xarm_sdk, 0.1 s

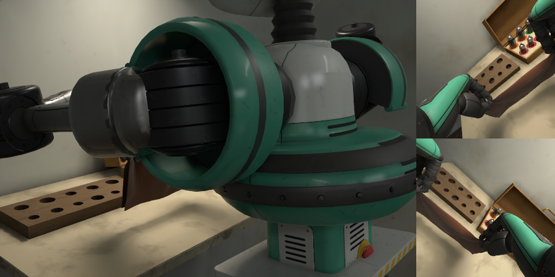R 502 -247 954, -1 3 -100, 98 19 0, 0, tips 15 38 125, 22 50 126, 4 50 125, -13 47 122, -28 49 109. L 486 -52 958, 1 2 -100, -100 2 -1, 0, tips 17 -39 124, 22 -52 126, 5 -49 124, -13 -47 121, -28 -49 110. Base. Camera -283 520 1209, 66 -72 -21, -73 -68 2
right.set_servo_cartesian([501.6, -247.4, 954.4, 180.0, -1.6, 101.2])
right.set_gripper_position(0)
right.move_thumb(15.3, 37.6, 125.0)
right.move_index(21.6, 50.3, 125.6)
right.move_middle(3.9, 49.9, 125.0)
right.move_ring(-12.5, 46.8, 121.6)
right.move_little(-27.7, 49.4, 109.5)
left.set_servo_cartesian([485.8, -52.2, 957.8, -179.5, 0.9, -91.2])
left.set_gripper_position(0)
left.move_thumb(16.9, -38.7, 124.1)
left.move_index(22.4, -51.6, 126.0)
left.move_middle(4.6, -48.7, 123.9)
left.move_ring(-12.8, -47.1, 121.4)
left.move_little(-27.8, -49.2, 109.6)
base.move(0.0, 0.0, 0.0)

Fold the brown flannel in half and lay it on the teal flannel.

right.set_servo_cartesian([502.0, -248.7, 955.0, 180.0, -1.5, 101.1])
right.move_thumb(17.3, 57.8, 117.5)
right.move_index(20.1, 39.8, 121.7)
right.move_middle(4.4, 45.3, 122.5)
right.move_ring(-12.5, 46.7, 121.6)
right.move_little(-27.6, 49.4, 109.5)
left.set_servo_cartesian([486.7, -53.5, 958.3, -179.4, 0.8, -91.2])
left.move_thumb(17.0, -55.5, 117.6)
left.move_index(20.2, -39.5, 121.0)
left.move_middle(4.7, -46.2, 122.5)
left.move_little(-27.7, -49.1, 109.6)
base.move(0.2, 0.0, 0.0)
